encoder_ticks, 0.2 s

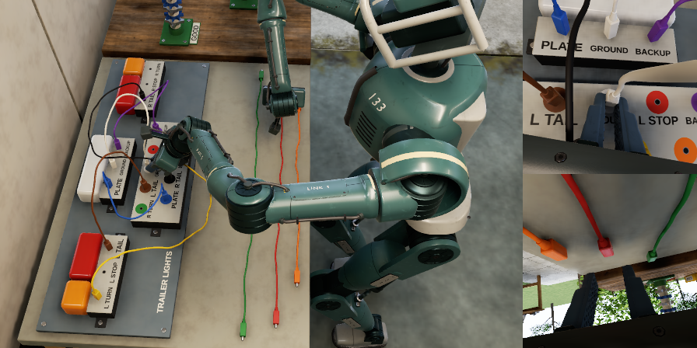R joints 96 25 -136 124 79 -103 12, 300 -285 47, 0 -79 -61, 100 -1 1, 30. L joints 87 11 -109 75 55 -54 72, 623 2 65, 60 -10 -79, -18 -98 -2, 12. Torso joints 373. Base. Camera 314 802 1214, 2 -56 -83, -100 -5 0
3146,2336,503,3453,2949,878,2181,30,3043,2170,810,2900,2668,1436,2869,12,373,0,0,2048

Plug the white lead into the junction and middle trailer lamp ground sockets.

3147,2337,504,3455,2950,877,2180,30,3047,2169,803,2901,2669,1441,2874,27,372,0,0,2048
